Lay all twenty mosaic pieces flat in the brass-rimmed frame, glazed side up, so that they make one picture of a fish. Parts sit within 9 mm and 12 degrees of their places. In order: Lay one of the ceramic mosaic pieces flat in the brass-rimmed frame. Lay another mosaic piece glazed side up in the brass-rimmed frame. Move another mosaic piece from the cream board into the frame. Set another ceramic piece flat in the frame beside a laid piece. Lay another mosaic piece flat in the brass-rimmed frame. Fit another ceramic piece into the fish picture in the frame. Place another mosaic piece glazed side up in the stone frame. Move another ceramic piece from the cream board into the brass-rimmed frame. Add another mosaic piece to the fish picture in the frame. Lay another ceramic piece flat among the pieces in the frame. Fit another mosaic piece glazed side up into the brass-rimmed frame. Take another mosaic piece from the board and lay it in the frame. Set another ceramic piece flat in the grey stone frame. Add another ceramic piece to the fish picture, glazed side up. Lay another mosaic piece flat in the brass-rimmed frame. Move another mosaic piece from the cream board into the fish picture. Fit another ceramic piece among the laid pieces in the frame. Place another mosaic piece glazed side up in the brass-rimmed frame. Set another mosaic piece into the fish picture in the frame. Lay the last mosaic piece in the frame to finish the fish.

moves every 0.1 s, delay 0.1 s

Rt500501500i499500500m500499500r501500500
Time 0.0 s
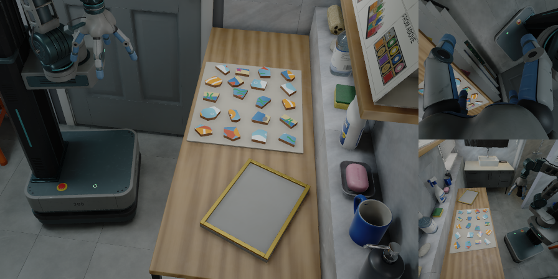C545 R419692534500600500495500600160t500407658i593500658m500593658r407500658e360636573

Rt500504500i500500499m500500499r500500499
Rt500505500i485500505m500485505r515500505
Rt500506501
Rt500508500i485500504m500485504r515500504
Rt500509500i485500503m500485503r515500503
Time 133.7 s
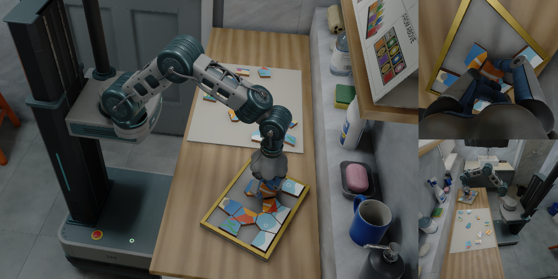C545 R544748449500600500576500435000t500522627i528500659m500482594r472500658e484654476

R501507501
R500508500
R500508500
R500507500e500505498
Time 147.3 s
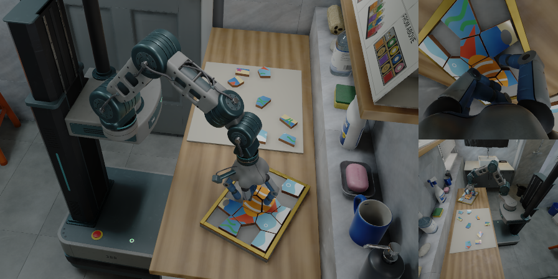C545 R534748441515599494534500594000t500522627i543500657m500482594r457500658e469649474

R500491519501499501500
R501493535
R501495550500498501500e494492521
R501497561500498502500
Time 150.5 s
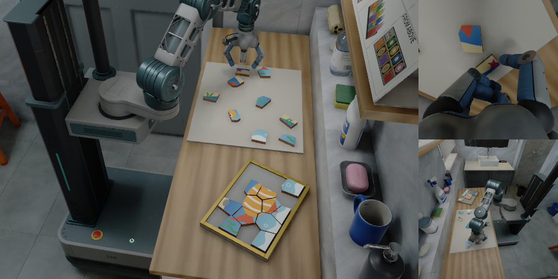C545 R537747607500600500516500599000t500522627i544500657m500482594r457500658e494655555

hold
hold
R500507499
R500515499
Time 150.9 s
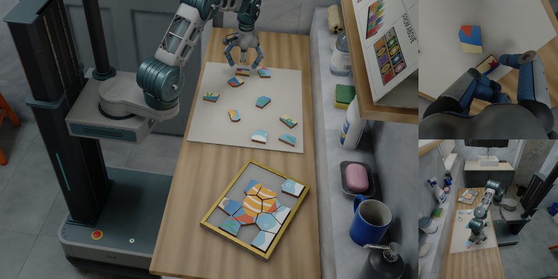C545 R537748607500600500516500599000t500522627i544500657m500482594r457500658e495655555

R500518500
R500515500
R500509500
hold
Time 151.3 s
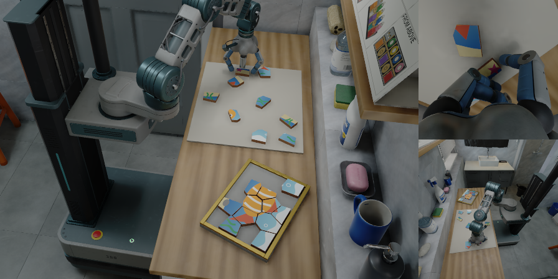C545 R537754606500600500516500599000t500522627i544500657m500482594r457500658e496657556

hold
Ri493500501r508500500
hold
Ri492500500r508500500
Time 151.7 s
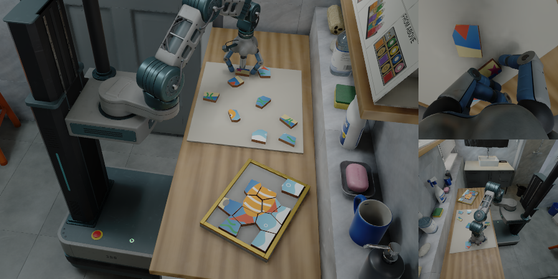C545 R537755607500600500516500599000t500522627i540500658m500482594r461500658e496658556

Ri494500500r505500500
Ri495500500r504500500
Ri492500499r506500499
Ri489500498r509500499
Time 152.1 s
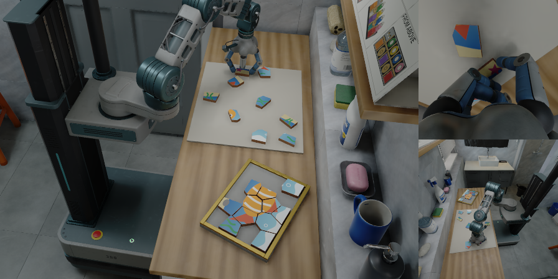C545 R537755607500600500516500599000t500522627i536500658m500482594r464500658e496658556

Ri487500496r511500497
Ri487500496r513500497
Rr513500496
hold
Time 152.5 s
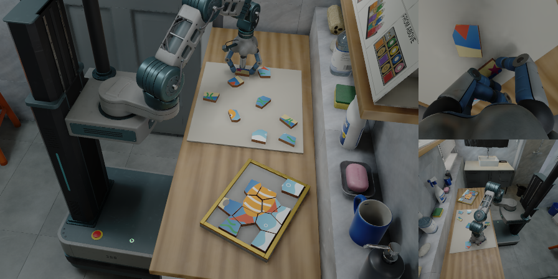C545 R537754607500600500516500599000t500522627i535500659m500482594r465500659e496658556

hold
R500496500
R500491500
R500486499
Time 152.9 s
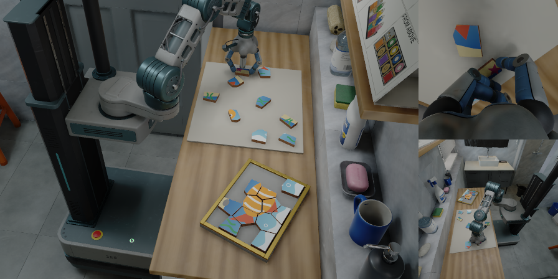C545 R537753607500600500516500599000t500522627i535500659m500482594r465500659e496657556

R499483497500501500500
R499483490500504500500
R499484480500508500500
R499488463500514500500
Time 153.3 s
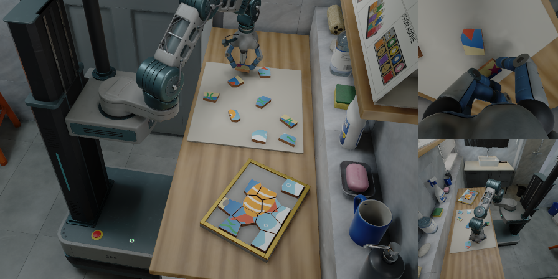C545 R537747604500600500520500598000t500522627i535500659m500482594r465500659e494654554

R498492447500519500500
R497496435500523500500
R496499429500526500500
R496500427500527501500
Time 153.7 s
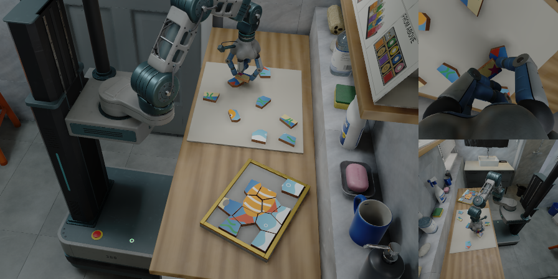C545 R536744581501600500547499588000t500522627i535500659m500482594r465500659e489648539

R496500427500527501500e481493455
R497499428499527501500e481494459
R496499427499527501500
R497500428500527500500
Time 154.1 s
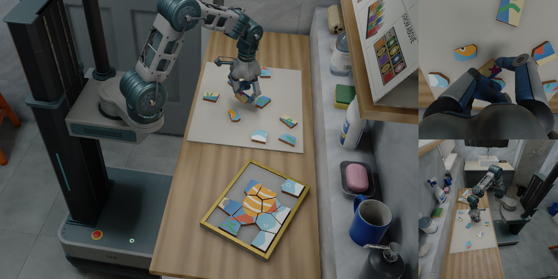C545 R534744550500600500578500563000t500522627i535500659m500482594r465500659e481643520

R497500427500527500500
R496500427499527500500
R496500428499527501500
R496500428500526501500
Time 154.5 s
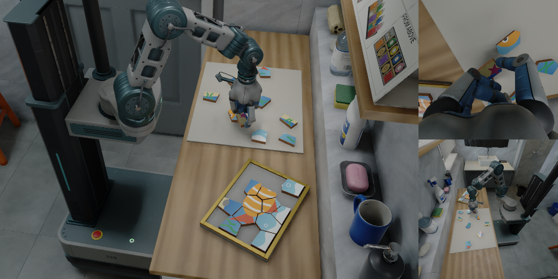C545 R532744520500600500596500528000t500522627i535500659m500482594r465500659e473641506

R497500427500526500500
R497500427499527500500
R497501429499527500500
R497504433499525500500e498508474
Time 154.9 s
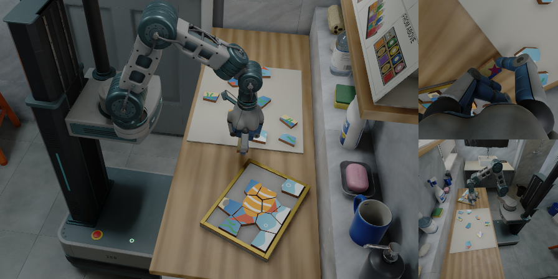C545 R530744489500600501599500489000t500522627i535500659m500482594r465500659e469641495

R497505439500522500500e500509475
R497506450500518500500
R499506463499514500500
R499504477499509500500
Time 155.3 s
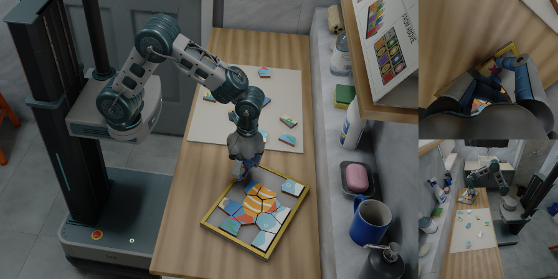C545 R529747465500600501591501460000t500522627i535500659m500482594r465500659e470644484

R499502487499505499500
R500501494
R500500498499501500500
hold
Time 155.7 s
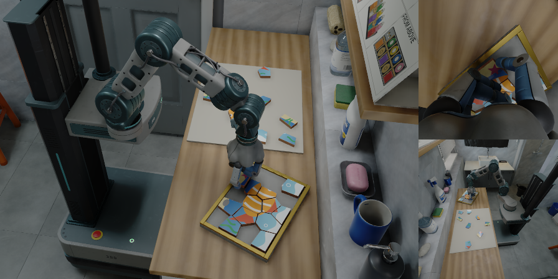C545 R528748460500600500589500454000t500522627i535500659m500482594r465500659e470645482

R500500500500500500500
hold
R500500500
hold
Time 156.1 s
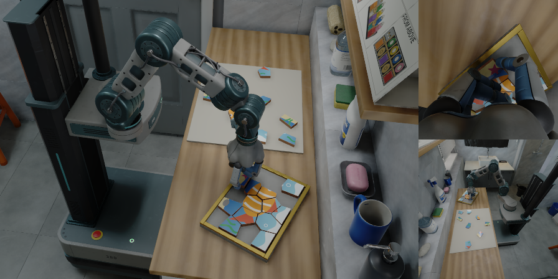C545 R528748460500600500588500453000t500522627i535500659m500482594r465500659e470645482

hold
hold
R500502501
R500504501
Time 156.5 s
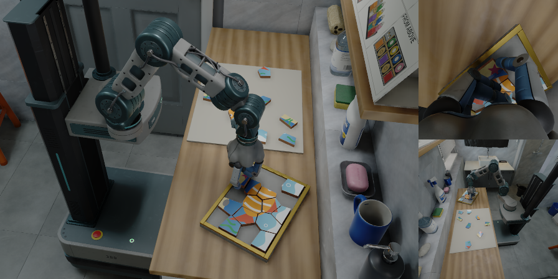C545 R528748460500600500588500453000t500522627i535500659m500482594r465500659e470645482

R501507501
R501509500
R500509500
R499507500
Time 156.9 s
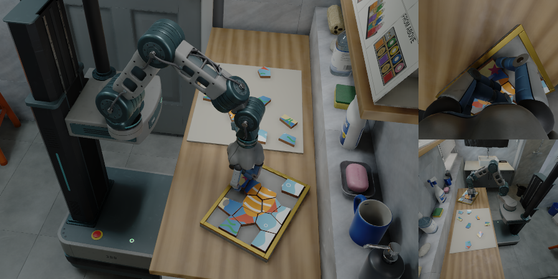C545 R529751460500600500588500453000t500522627i535500659m500482594r465500659e472646481

R500504500
hold
hold
hold
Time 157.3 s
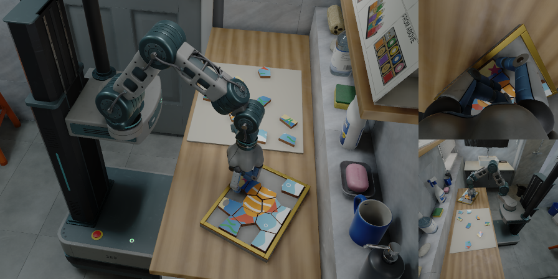C545 R529752460500600500588500453000t500522627i535500659m500482594r465500659e473647481

Ri508500500r492500500
hold
Ri508500500r492500500
Ri504500499r496500499
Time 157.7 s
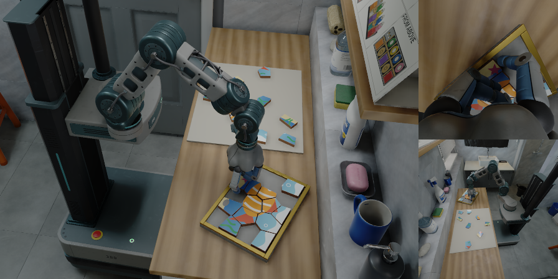C545 R529752460500600500588500453000t500522627i540500659m500482594r459500659e473647481

Ri500500499r500500499
Rr502500499
hold
Ri499500500
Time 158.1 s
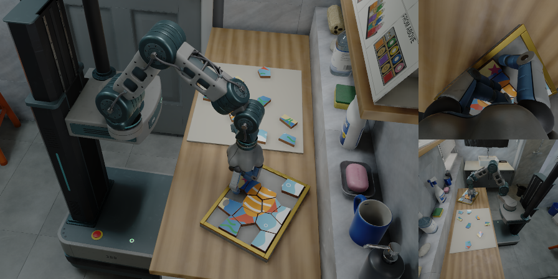C545 R529752460500600500588500453000t500522627i542500658m500482594r458500658e473647481

hold
hold
R500496500
R500493500
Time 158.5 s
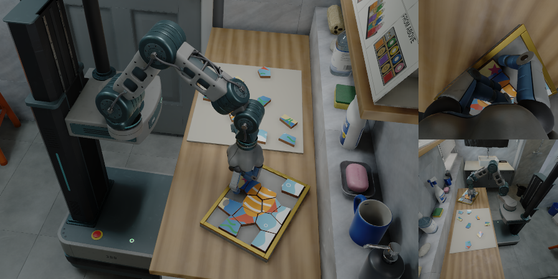C545 R529752460500600500588500453000t500522627i541500658m500482594r459500658e473647481

R500489500
R500487502500501500500
R500487510
R500488521500502500500
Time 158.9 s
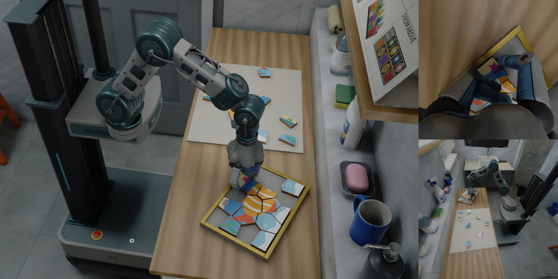C545 R528748461500600500588500452000t500522627i541500658m500482594r459500658e471645482

R500491538500504500500
R500494552500506500500
R500497563500507501500
R500499569500508501500
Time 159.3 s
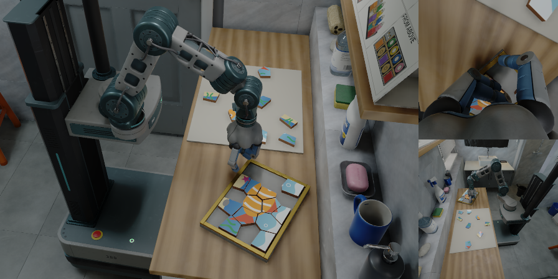C545 R529744478501600500585499447000t500522627i541500658m500482594r459500658e468642489

R500500572501508500500e500496523
R500500572501508500500
R499500571501508500500
R500500572501508500500
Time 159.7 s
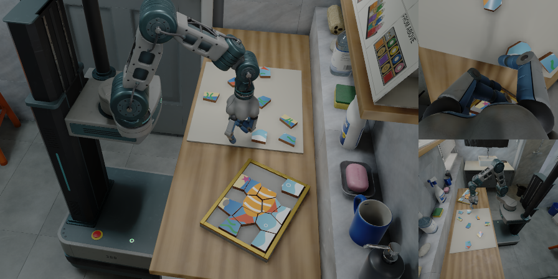C545 R529744508500600500578500437000t500522627i541500658m500482594r459500658e469639499

R500500572501508500500
R500500572500508500500
R500500572500508500500
R500500572501508500500
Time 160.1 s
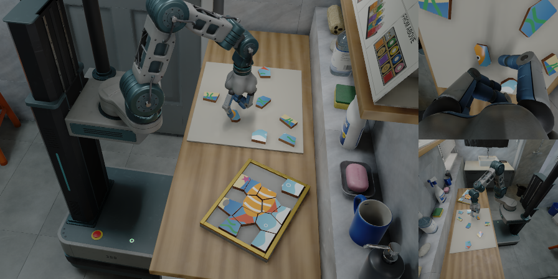C545 R529744538500600499570499429000t500522627i541500658m500482594r459500658e474639511

R500500571501508500500
R499500571501508500500e517510537
R499501567500507500500
R499501560501507500500
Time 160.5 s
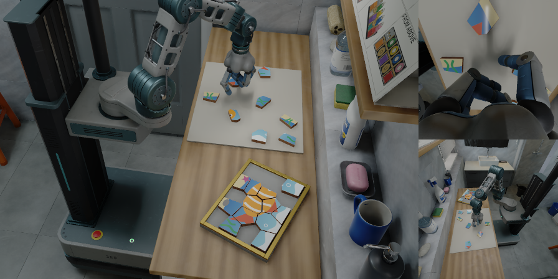C545 R529744569500600500561500421000t500522627i541500658m500482594r459500658e481641526

R501502549501505500500
R501502537501504500500
R500501523
R500501513500502499500
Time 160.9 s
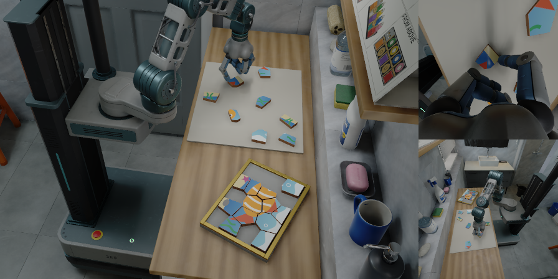C545 R529745588500600500556500417000t500522627i541500658m500482594r459500658e487645540

R500500505
R500500502
hold
hold
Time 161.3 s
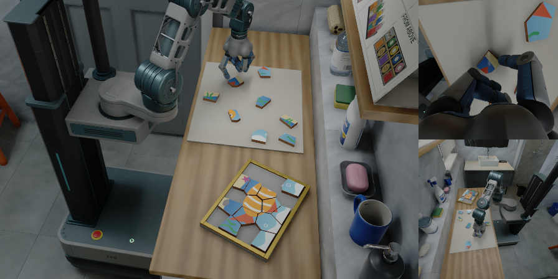C545 R529745590500600499554499416000t500522627i541500658m500482594r459500658e487646542

hold
hold
hold
R500507500
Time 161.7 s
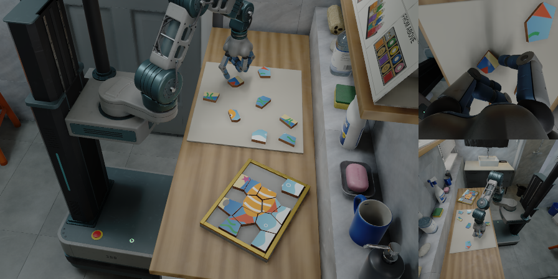C545 R529745590500600500555499416000t500522627i541500658m500482594r459500658e487646542

R501514500
R501517500
R500515500
R499509500
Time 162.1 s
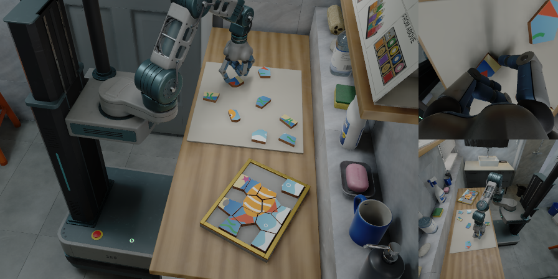C545 R530751590500600500555499416000t500522627i541500658m500482594r459500658e489647544

hold
R500500500
hold
Ri492500500r508500500
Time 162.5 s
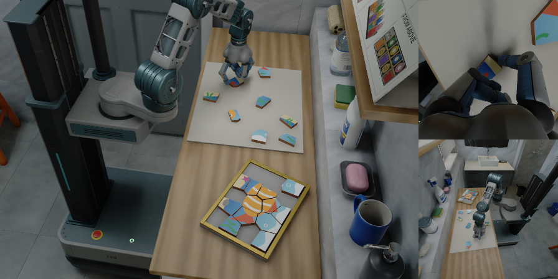C545 R530752590500600500555499416000t500522627i541500658m500482594r459500658e489648545

Ri494500502r506500502
Ri494500502r506500502
Ri493500501r506500501
Ri491500499r509500499
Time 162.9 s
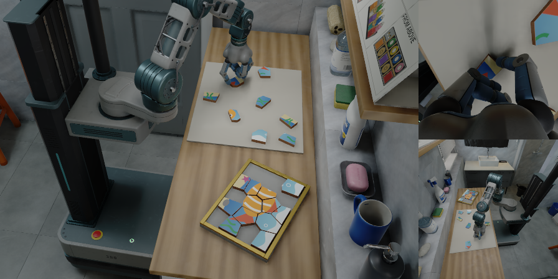C545 R530752590500600500555499416000t500522627i535500659m500482594r465500659e489648545

Ri490500498r510500498
Ri492500498r509500498
Rr506500499
Ri494500499r506500499
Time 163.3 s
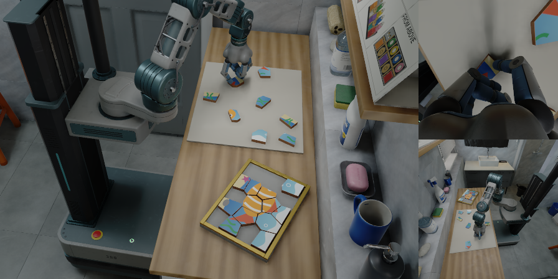C545 R530752590500600500555499416000t500522627i526500658m500482594r474500658e489648545

Ri491500498r509500498
Ri490500497r510500497
Ri488500496r511500496
Ri486500495r513500495
